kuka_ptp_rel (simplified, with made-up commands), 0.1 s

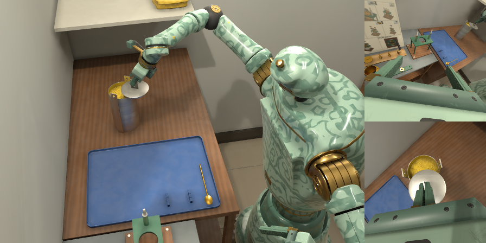R joints 144 53 -121 101 -126 97 46, 593 -367 240, 43 -27 -86, -53 -85 0, 3. L joints 3 66 63 121 -102 111 -45, 390 403 305, 62 -56 -55, -62 -78 8, 110. Torso joints 226. Base. Camera 623 749 1112, -13 -70 -70, -98 20 -2

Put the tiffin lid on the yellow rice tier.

R: PTP_REL {A1 -1.30, A2 -0.42, A3 0.37, A4 -2.67, A5 0.94, A6 -1.13, A7 -1.40}
R: GRIP(0.3)
L: PTP_REL {A1 0.02, A2 0.06, A3 -0.12, A4 -0.02, A5 0.02, A6 -0.11, A7 0.05}
